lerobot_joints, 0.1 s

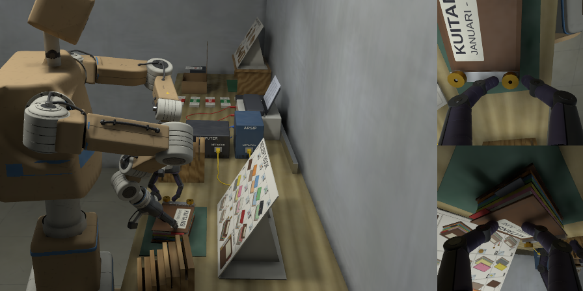R joints 81 -3 -131 116 -42 -65 71, 313 -14 65, 54 36 -76, -55 84 1, 33, tips 0 -25 146, 0 24 147. L joints 86 12 -109 103 -71 -9 166, 319 129 78, 0 0 -100, -97 25 0, 32, tips 0 25 146, 0 -24 147. Torso joints 552. Base. Camera 192 -1340 859, 19 91 -37, 98 -19 2
{"right_j1.pos": 81.0, "right_j2.pos": -3.1, "right_j3.pos": -130.7, "right_j4.pos": 115.6, "right_j5.pos": -42.4, "right_j6.pos": -64.8, "right_j7.pos": 70.8, "right_grip.pos": 26, "right_thumb_x.pos": 0.0, "right_thumb_y.pos": -24.9, "right_thumb_z.pos": 146.2, "right_index_x.pos": 0.0, "right_index_y.pos": 24.4, "right_index_z.pos": 146.7, "left_j1.pos": 85.8, "left_j2.pos": 12.2, "left_j3.pos": -109.4, "left_j4.pos": 103.4, "left_j5.pos": -71.2, "left_j6.pos": -9.4, "left_j7.pos": 165.9, "left_grip.pos": 26, "left_thumb_x.pos": 0.0, "left_thumb_y.pos": 24.5, "left_thumb_z.pos": 146.0, "left_index_x.pos": 0.0, "left_index_y.pos": -24.3, "left_index_z.pos": 146.7, "t1.pos": 551.8, "forward.pos": 0.0, "left.pos": 0.0, "turn_left.pos": 0.0}

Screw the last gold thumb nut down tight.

{"right_j1.pos": 80.6, "right_j2.pos": -3.3, "right_j3.pos": -131.1, "right_j4.pos": 115.0, "right_j5.pos": -42.3, "right_j6.pos": -64.4, "right_j7.pos": 70.6, "right_grip.pos": 31, "right_thumb_x.pos": 0.0, "right_thumb_y.pos": -26.2, "right_thumb_z.pos": 146.8, "right_index_x.pos": 0.0, "right_index_y.pos": 28.5, "right_index_z.pos": 148.5, "left_j1.pos": 85.8, "left_j2.pos": 12.3, "left_j3.pos": -109.4, "left_j4.pos": 103.2, "left_j5.pos": -71.2, "left_j6.pos": -9.3, "left_j7.pos": 165.7, "left_grip.pos": 25, "left_thumb_x.pos": 0.0, "left_thumb_y.pos": 22.1, "left_thumb_z.pos": 146.1, "left_index_x.pos": 0.0, "left_index_y.pos": -21.9, "left_index_z.pos": 146.7, "t1.pos": 551.5, "forward.pos": 0.0, "left.pos": 0.0, "turn_left.pos": 0.0}
